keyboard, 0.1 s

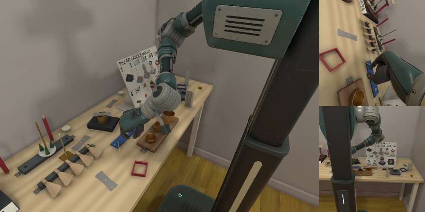R -80 467 494, -9 96 28, -98 -3 -22, 3, tips 16 33 124, 16 59 125, 6 43 71, -10 41 63, -22 39 58. Base. Camera 530, 3 55 84, 100 -5 0

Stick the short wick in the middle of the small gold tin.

> a4 f2 s3 i4 j1 z2 thumb -1 -2 1 index -1 3 1 middle 0 0 3 ring 0 0 2 little 0 0 3
